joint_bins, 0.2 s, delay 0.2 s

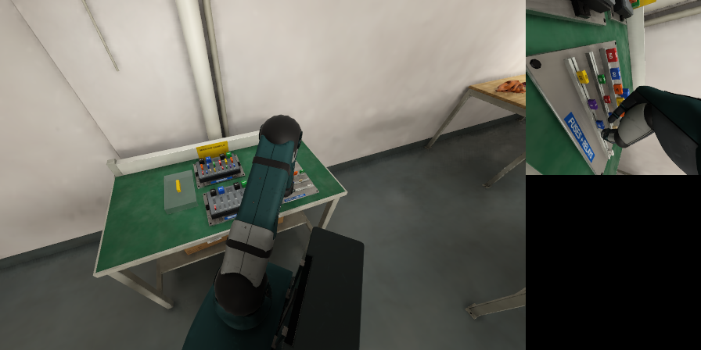R joints 87 47 118 -36 -53, 77 -563 844, -45 -42 -79, 68 -73 0, 6, tips 15 32 124, 15 62 126, 6 44 74. Torso joints 666. Base. Head -68 46. Camera -30 98 1618, 26 -64 -72, -93 -38 0

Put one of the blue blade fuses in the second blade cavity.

128 131 127 124 128 16 128 128 128 128 128 128 128 128 128 128 128 128 128 128 128
